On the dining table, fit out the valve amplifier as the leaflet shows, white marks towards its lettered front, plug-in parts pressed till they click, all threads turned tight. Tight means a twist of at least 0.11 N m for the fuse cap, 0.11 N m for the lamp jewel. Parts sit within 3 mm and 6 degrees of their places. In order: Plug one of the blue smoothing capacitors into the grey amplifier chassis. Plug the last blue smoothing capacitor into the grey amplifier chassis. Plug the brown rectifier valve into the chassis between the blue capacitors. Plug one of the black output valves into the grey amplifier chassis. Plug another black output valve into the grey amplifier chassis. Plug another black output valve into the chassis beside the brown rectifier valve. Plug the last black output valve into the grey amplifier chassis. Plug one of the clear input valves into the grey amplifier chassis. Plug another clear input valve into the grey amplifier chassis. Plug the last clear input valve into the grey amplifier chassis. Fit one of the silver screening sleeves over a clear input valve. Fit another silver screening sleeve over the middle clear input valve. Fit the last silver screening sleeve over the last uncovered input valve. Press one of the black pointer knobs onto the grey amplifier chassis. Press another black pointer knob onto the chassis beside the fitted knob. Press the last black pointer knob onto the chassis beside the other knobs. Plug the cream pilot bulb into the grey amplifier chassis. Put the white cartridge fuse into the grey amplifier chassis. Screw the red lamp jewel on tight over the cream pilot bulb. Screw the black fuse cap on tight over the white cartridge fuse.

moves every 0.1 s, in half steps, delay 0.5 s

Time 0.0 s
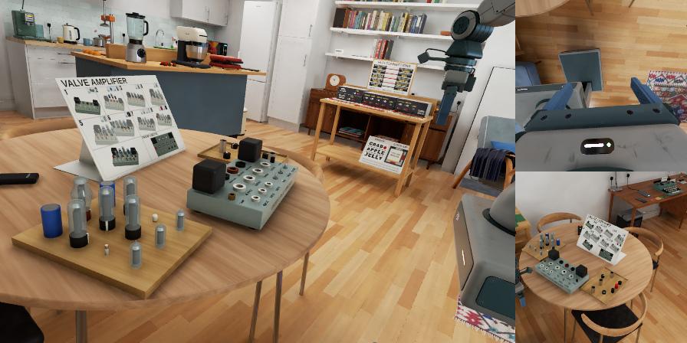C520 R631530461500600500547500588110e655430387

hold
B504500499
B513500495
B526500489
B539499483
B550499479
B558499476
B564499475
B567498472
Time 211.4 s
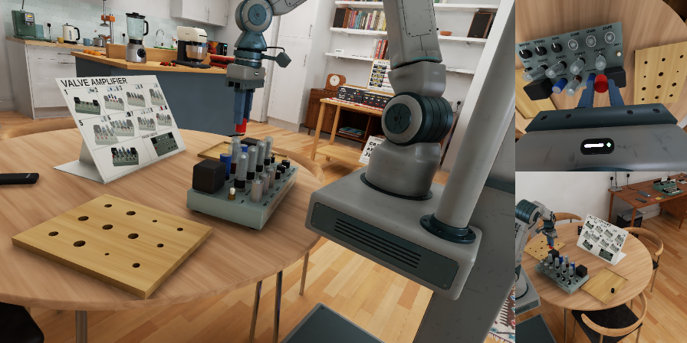C520 R499544434500600501463501407025e570438452

R500532500
hold
R501504502
R501500502
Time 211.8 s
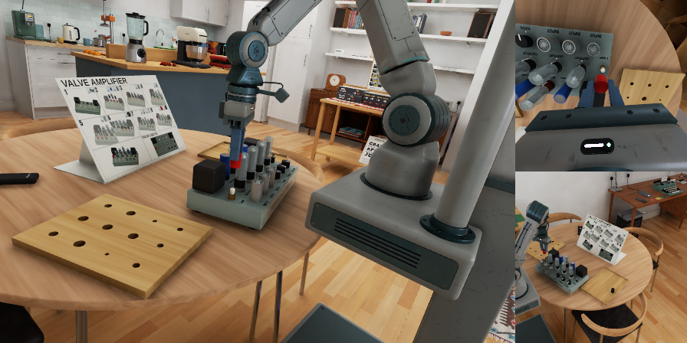C520 R498563421501600500486500401025e554446456

hold
hold
hold
hold
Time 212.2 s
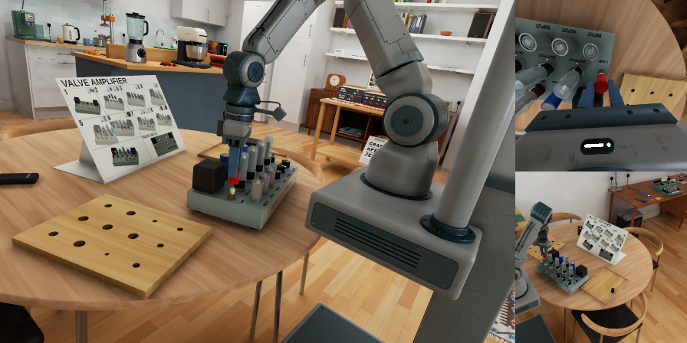C520 R498570420501600500489500401025e548450457

R500502500
R500506500
R500510497
R500512497
R502510499
R500508500
R500510500501498502500
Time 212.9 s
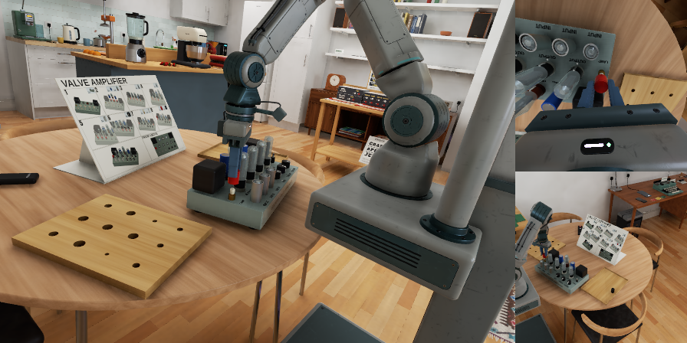C520 R498570420500600500489500401025e548450457

R500512500
R502512499500500500500
R500512500
R500512500
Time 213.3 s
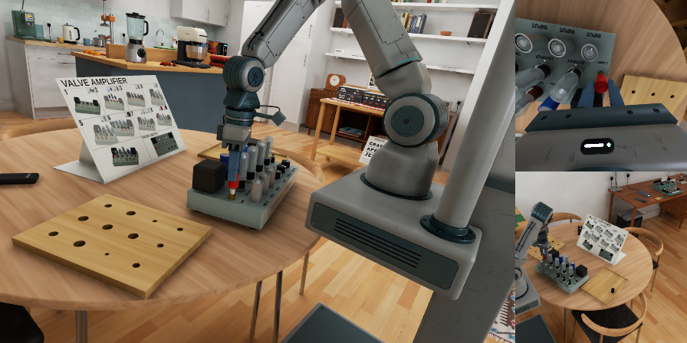C520 R498573420501600500489500401025e547451457

R501512502
R501510502
R500508500
R500506500
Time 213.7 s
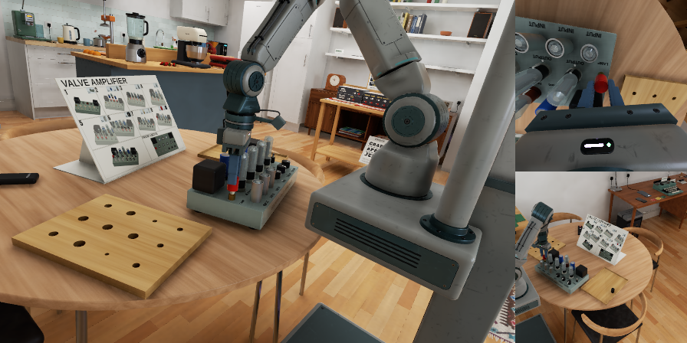C520 R498575420500600500489500401025e545452457

R500506500
hold
R500502500
hold
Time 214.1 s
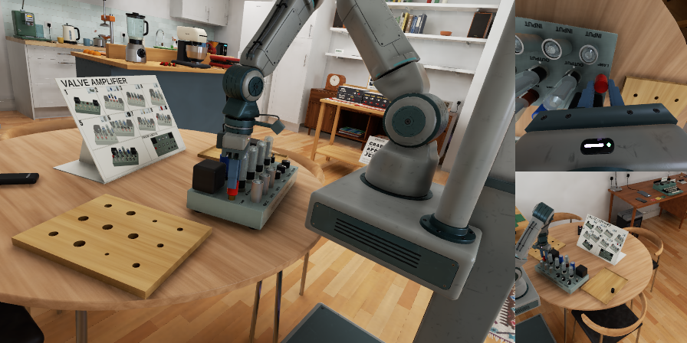C520 R498577420500600500489500401025e544453457

hold
R500500500500512500500
R500502500500536500500
R500504500500562500500
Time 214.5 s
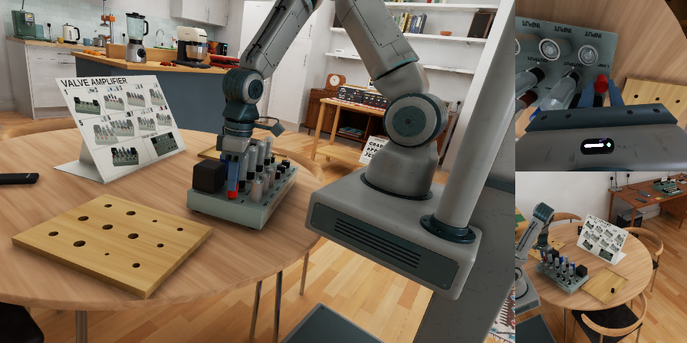C520 R498579420500600500490500401025e543453456

R500504500500582500500
R500504500500594500500
R500504500500600500500
R500504500502602499500
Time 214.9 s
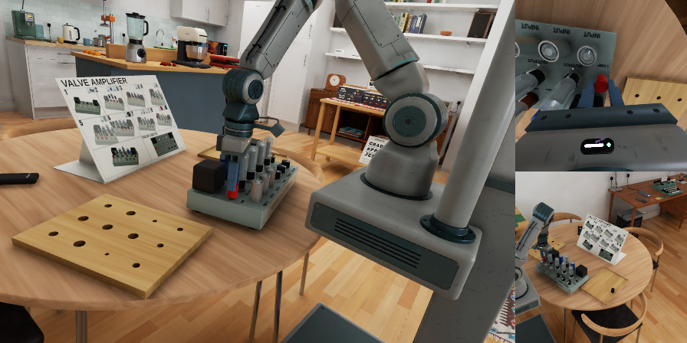C520 R498579420500600500483500401025e543453456

R500502500502602499500
R500502500500602500500
R500502500500602500500
R498502501502600499500
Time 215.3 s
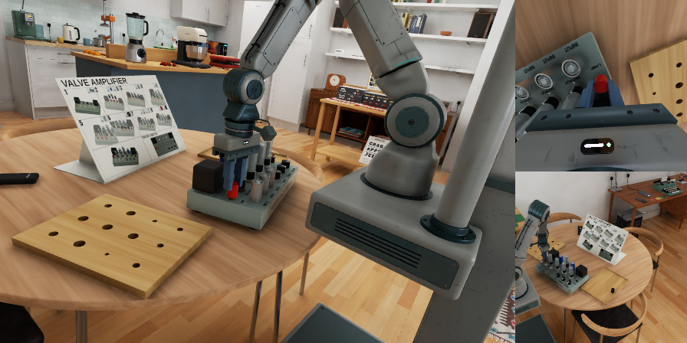C520 R498579420500600500431500427025e543451450

R498504501502600499500
R498502501500600500500
R498502501500600500500
R498502501500600500500
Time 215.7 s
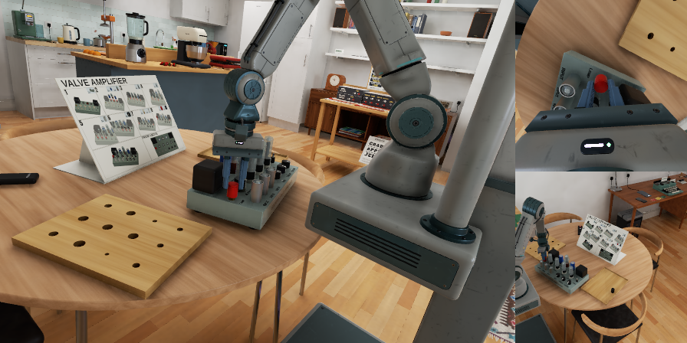C520 R498579420500600500400500491025e544448442

R498502501500602500500
R498504501500602500500
R498502501500600500500
R498502501500600500500
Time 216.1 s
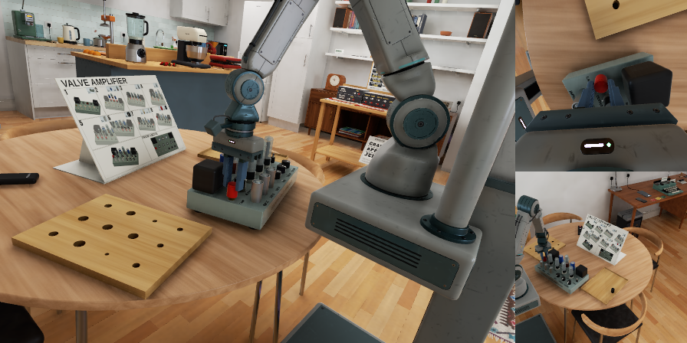C520 R498579420500600500419500558025e544446435

R498502501500600500500
R498504501500602500500
R498502501500602500500
R500502503500600500500
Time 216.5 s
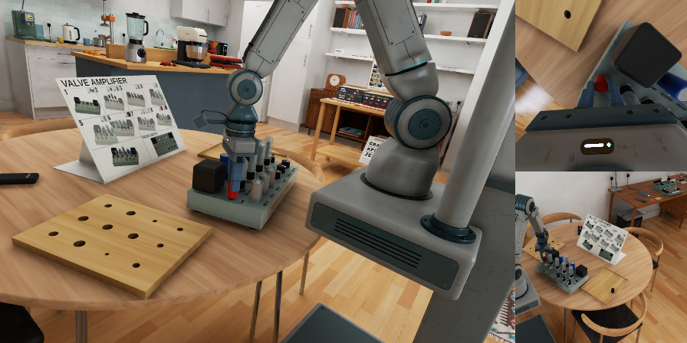C520 R499579420500600500486500599025e544445427

R500502503500600500500
R500502503500600500500
R501504502500600500500
R501504502500602500500
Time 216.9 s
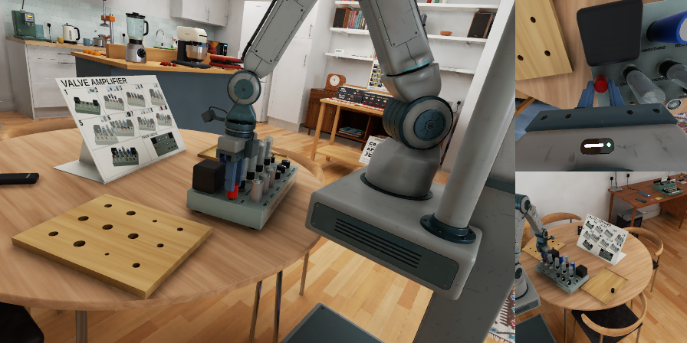C520 R499579420500600500547500588025e544445422

R501502502502602499500
R501502502502600499500
R500502503500600500500
R500504503500600500500
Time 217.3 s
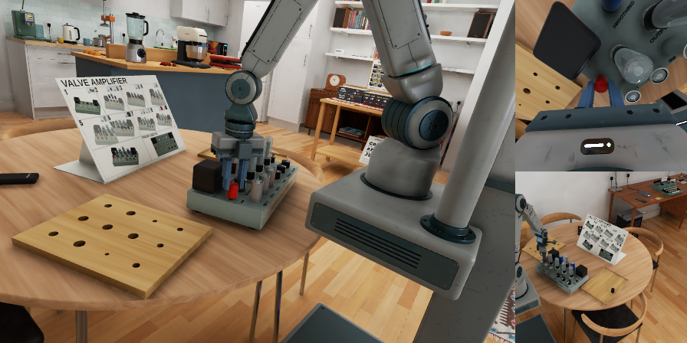C520 R499579420500600500593500536025e545446415

R501502502500600500500
R501502502500600500500
R501502502502600499500
R501504502502600499500
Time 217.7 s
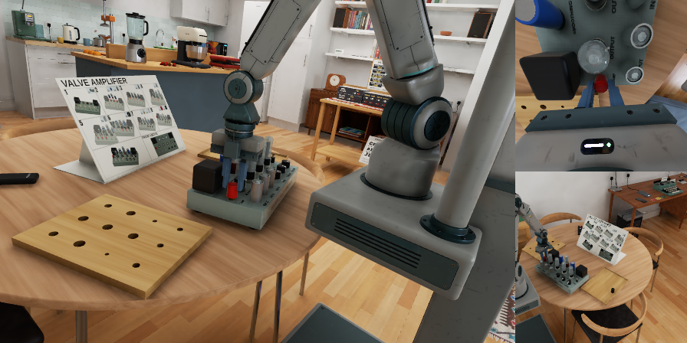C520 R498579420500600500594500466025e545447408

R501502502500600500500
R501502502501598502500
R501502502500584500500
R501504502500564500500
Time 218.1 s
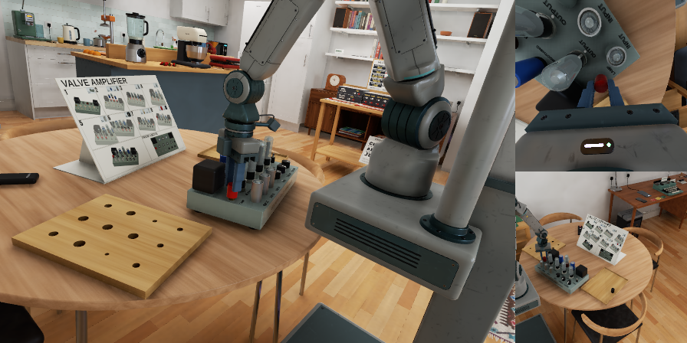C520 R498579420500600500540500408025e545449399

R501504502502536499500
hold
hold
hold
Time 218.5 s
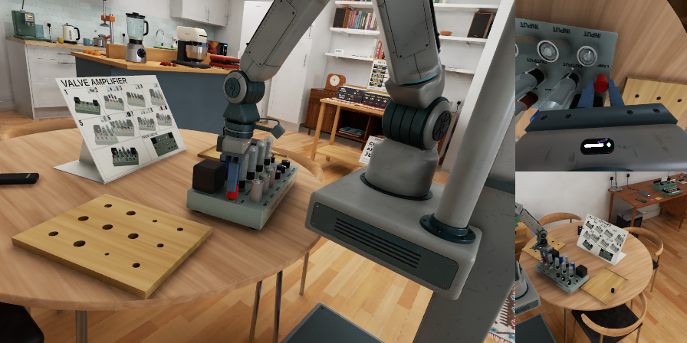C520 R498579420499600500480500402025e545451393

R500500500500500500513
R501500502500494500500e501504489
R501500502500470500500e500504490
R502500499502440499500
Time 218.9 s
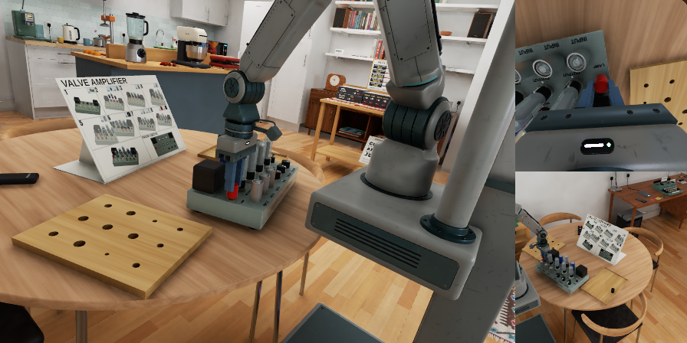C520 R498579420500600500459500409025e545452390

R500500500500410500500
R500500500500390500500
R501500502500380500500
R500500500500378500500
R500500500500378500500
